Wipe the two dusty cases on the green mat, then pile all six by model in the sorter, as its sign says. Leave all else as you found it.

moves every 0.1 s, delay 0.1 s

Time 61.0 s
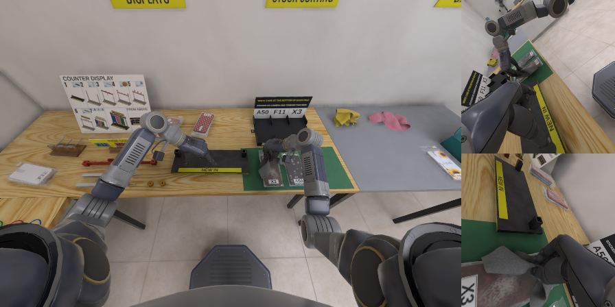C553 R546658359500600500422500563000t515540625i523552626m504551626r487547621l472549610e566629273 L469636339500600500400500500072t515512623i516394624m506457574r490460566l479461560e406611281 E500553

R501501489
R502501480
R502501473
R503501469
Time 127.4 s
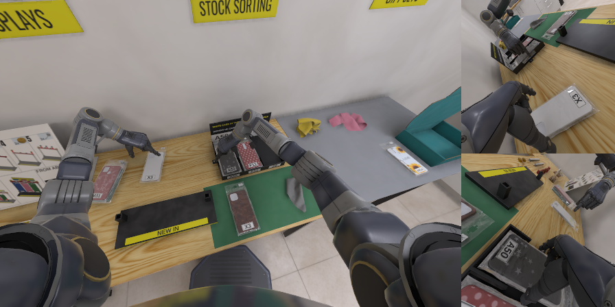C553 R496659362500600500404500472066t515491624i515602625m506543574r490540566l479539559e559599307 L402647357500600500400500491072t515512623i515395624m506456574r490460566l478461559e398597286 E500553

Le513507508
Le511505508
hold
hold
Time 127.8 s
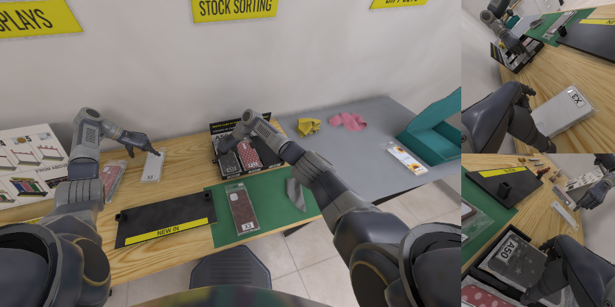C553 R496659362500600500404500472066t515491624i515602625m506543574r490540566l479539559e559599307 L402647357500600500400500491072t515512623i515395624m506456574r490460566l478461559e403601288 E500553

hold
hold
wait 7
R501494499
R502488498t500497499i500503499
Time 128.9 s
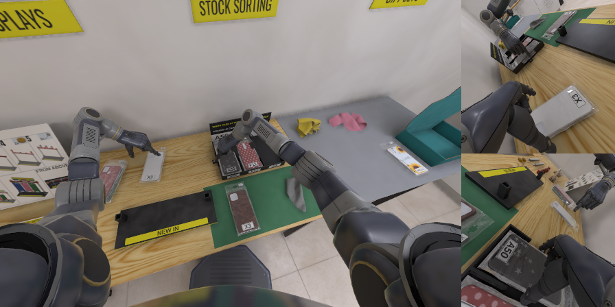C553 R496659362500600500404500472066t515491624i515602625m506543574r490540566l479539559e559599307 L402647357500600500400500491072t515512623i515395624m506456574r490460566l478461559e404601288 E500553

R503479497t500496499e508493503
R505471495
R514466486500502500500
R525466475500504500500
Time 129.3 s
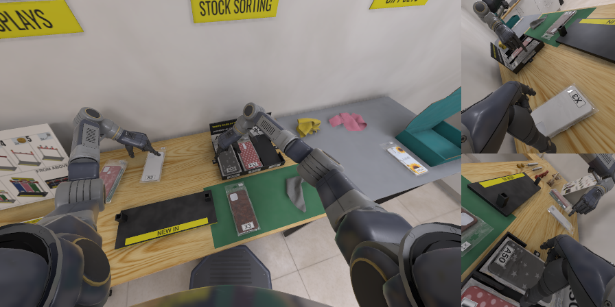C553 R497649360500600500404500472072t515488623i515605624m506543574r490540566l479539559e564597308 L402647357500600500400500491072t515512623i515395624m506456574r490460566l478461559e404601288 E500553

R534475465500505500500
R538486460499506500500e543518469
R540492458499507500500
R540494458499507500500 L501500499
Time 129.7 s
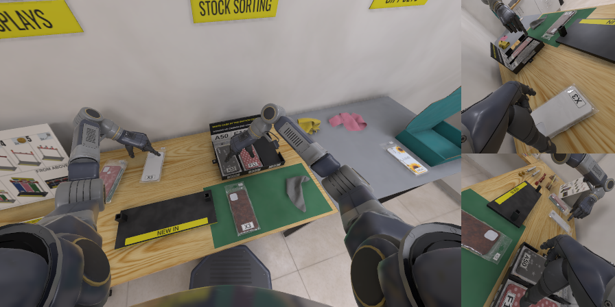C553 R512640346500600501402500481072t515488623i515605624m506543574r490540566l479539559e581604298 L402647357500600500400500491072t515512623i515395624m506456574r490460566l478461559e403601288 E500553

R540495458499507500500 L503505497
R540496457499507500500 L505512495
R541496457499507500500e519517450 L507522494
R540496458500506500500e515514450 L507528494
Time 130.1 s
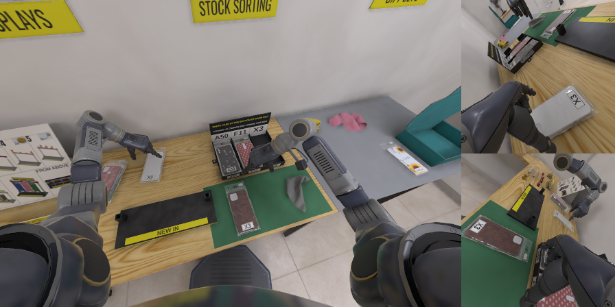C553 R529637328500600501400500492072t515488623i515605624m506543574r490540566l479539559e594613277 L404651356500600500400500491072t515512623i515395624m506456574r490460566l478461559e404603287 E500553

R538496461499505500500 L505527496
R534496465499504499500 L503521498
R526497473499503499500e506501468 L502515499
R517499481e511494478 L501510499t500491502i500509502
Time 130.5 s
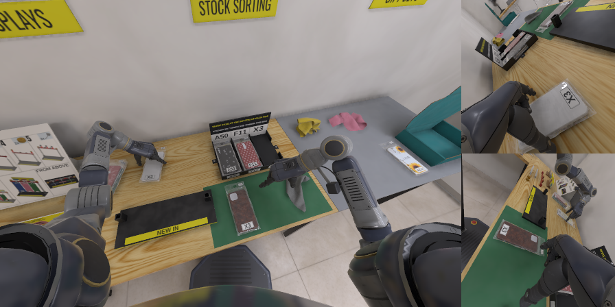C553 R544635312500600501400500500072t515488623i515605624m506543574r490540566l479539559e598619256 L405661355500600500400500491072t515512623i515395624m506456574r490460566l478461559e406606286 E500553

R509500490499500500500e509494490 L500505499t500490502i500510502
Li500508501
Lt500494500i500507500
Lt501495500i501507500
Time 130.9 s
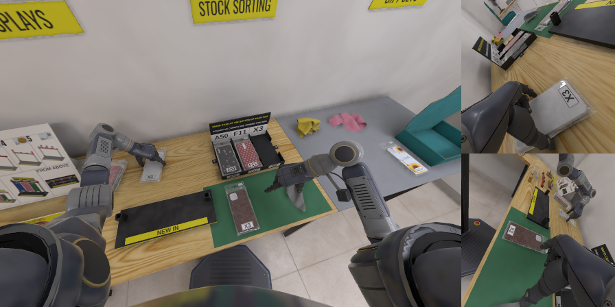C553 R547635309500600500400500500072t515488623i515605624m506543574r490540566l479539559e600618250 L405663355500600501400500491062t514506624i515401625m506456574r490460566l478461559e406607287 E500553

Lt500494500i500508501
Lt500492501i500510501
Lt500494501i500508501
Lt501490502i501512502m500500498r500500498l500500498
Lt501488502i501514502m500500497r500500497l501500497
Lm500500497r500500497
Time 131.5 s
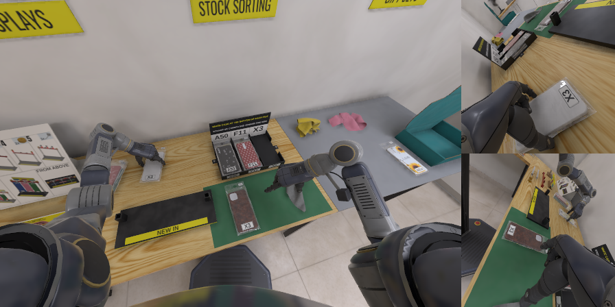C553 R548635309500600500400500500072t515488623i515605624m506543574r490540566l479539559e601618250 L405663355500600501400500491059t515504624i514404624m506456573r490460565l478461559e407606287 E500553

Lt500488501m500500497r500500497l501499498
L499502498m500500497r500500497l501500498
L499497498m500500497r500500497l500500498
L500490498
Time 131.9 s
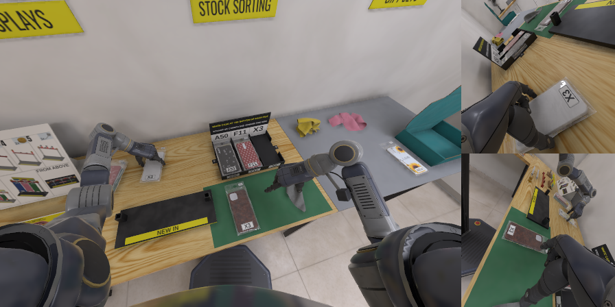C553 R548635309500600500400500500072t515488623i515605624m506543574r490540566l479539559e601618250 L405663355500600501400500491058t515504624i515404625m506456569r490460561l479460556e407606287 E500553

R500499499 L501477499i501512501m500500497r500499497l500500498
L504465498t500491501i500508501m500500497l500499498
L517458496t500494500i500505500
L532458494t500494499i500506499m500499498r499499499l500499499
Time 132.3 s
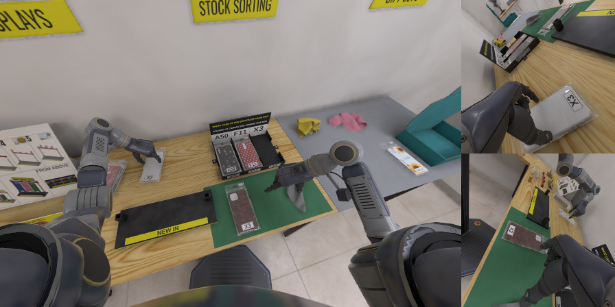C553 R548635309500600500400500500072t515488623i515605624m506543574r490540566l479539559e601618250 L406654355500600501400500491042t515493625i515416626m506456565r490459558l479460553e406607285 E500553

L535472494t500500499i500501499m500500510r500501508l500502507
L521490496t500498500i500505500m500501510
Lt500496500i500505500
Lt500496500
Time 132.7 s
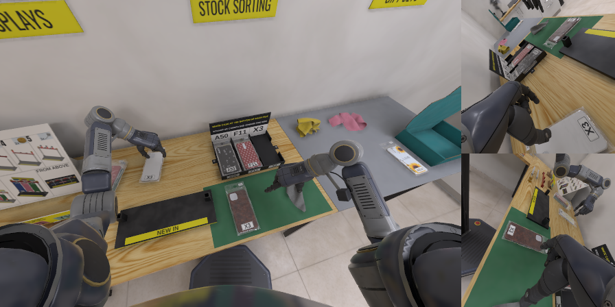C553 R548635309500600500400500500072t515488623i515605624m506543574r490540566l479539559e601618250 L417642353499600501400499491036t515490624i515420625m506457572r490460564l478461558e408611283 E500553

Lt500496500i500505500
Lt500496500i500505500
L499500499t500505500i500490500
L495501500t500515500i499479500
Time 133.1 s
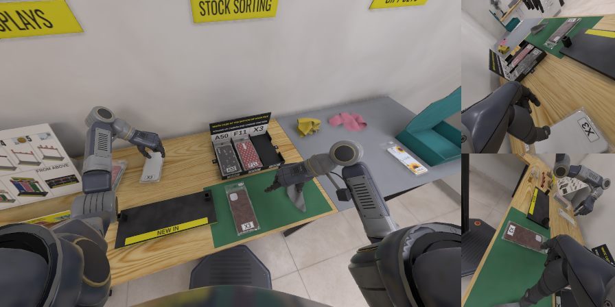C553 R548635309500600500400500500072t515488623i515605624m506543574r490540566l479539559e601618250 L418643353500600500400500491027t515484625i515427626m506457574r490460566l478461560e409611283 E500553

L489502502t500523500i500473500
L482504504t500519499i500481499
L477506505t500513498i500488498
L476506506
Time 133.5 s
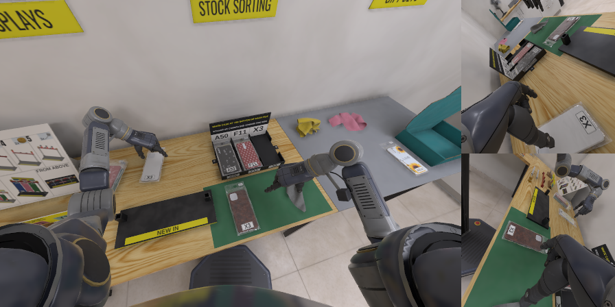C553 R548635309500600500400500500072t515488623i515605624m506543574r490540566l479539559e601618250 L413644354500600500400500491063t515506625i515399625m506457574r490460566l478461560e407608285 E500553

L478505505
L484503503
L490502502
hold
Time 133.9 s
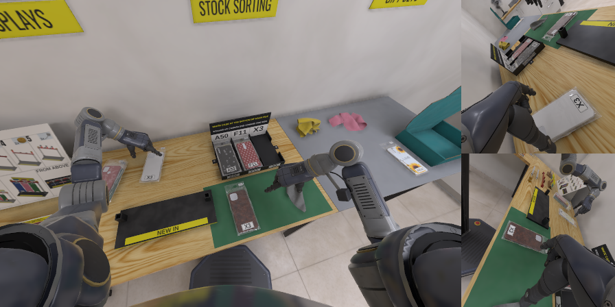C553 R548635309500600500400500500072t515488623i515605624m506543574r490540566l479539559e601618250 L404646356500600500400500491071t515512623i515394624m506457574r490460566l478461560e404603288 E500553

hold
hold
L502506497
L504513495
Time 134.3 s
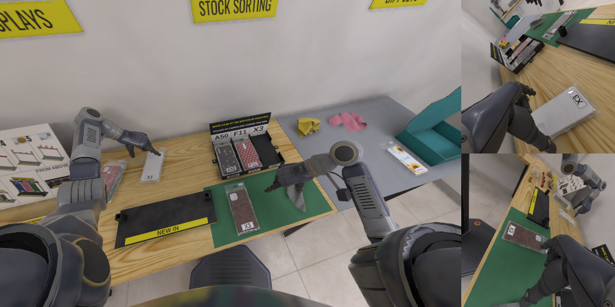C553 R548635309500600500400500500072t515488623i515605624m506543574r490540566l479539559e601618250 L403647357500600500400500491071t515512623i515394624m506457574r490460566l478461560e404602289 E500553

L506522494
L507528494
L505527495
L502521497
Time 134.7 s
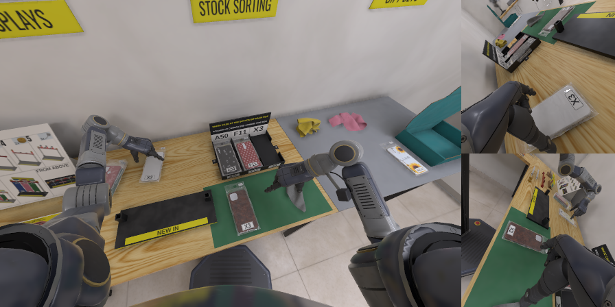C553 R548635309500600500400500500072t515488623i515605624m506543574r490540566l479539559e601618250 L405656355500600500400500491071t515512623i515394624m506457574r490460566l478461560e406606287 E500553

L501515498
L501510498
L500504499
hold
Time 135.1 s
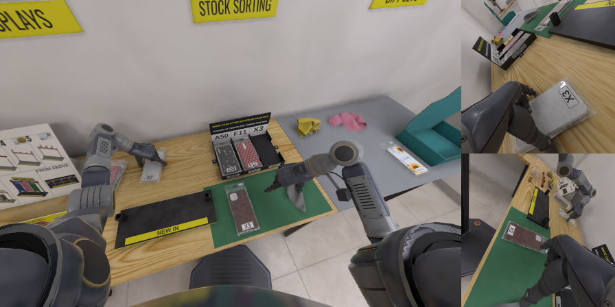C553 R548635309500600500400500500072t515488623i515605624m506543574r490540566l479539559e601618250 L405663354500600500400500491071t515512623i515394624m506457574r490460566l478461560e407607286 E500553

hold
Lt500496501i500504501
Li500505502
Lt500493502i500509502
Lt500491501i500509501
hold
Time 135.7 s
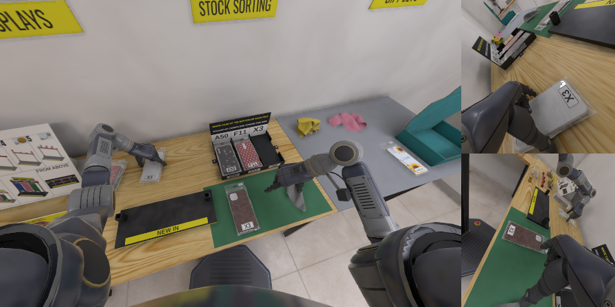C553 R548635309500600500400500500072t515488623i515605624m506543574r490540566l479539559e601618250 L405663355500600501400500491068t515510624i515398625m506457574r490460566l478461560e407607287 E500553

Li500507500
Lt500494500i500508501
Lt500493501i500509501
Lt501495501i501507501
Lt501491502i501511502m500500498r500500499l501499498
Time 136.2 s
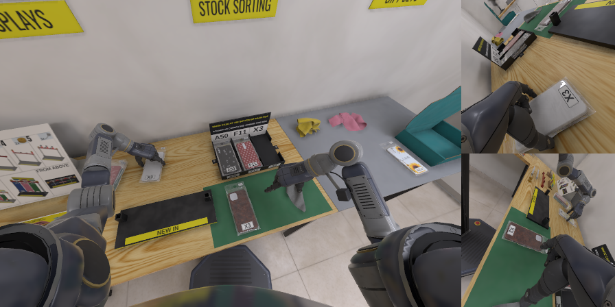C553 R548635309500600500400500500072t515488623i515605624m506543574r490540566l479539559e601618250 L405663355500600501400500491059t515504624i514403624m506457574r490460566l478461560e407607287 E500553

Lt501488502i501513502m500500497r500500497
Lm500500497l501499497
Lt500489501m500500497r500500497
Lm500500497r500500497l500500498
Lm500500497r500500497l500500498
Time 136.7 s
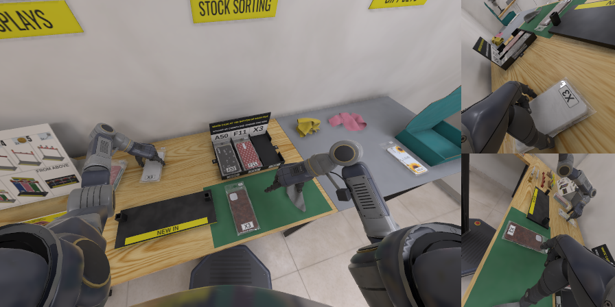C553 R548635309500600500400500500072t515488623i515605624m506543574r490540566l479539559e601618250 L405663355500600501400500491058t515504624i515404625m506457571r490460563l479460557e407607287 E500553

hold
Lm500500497r500500497l500499498
hold
L500500498m500500497r500499498l500499498
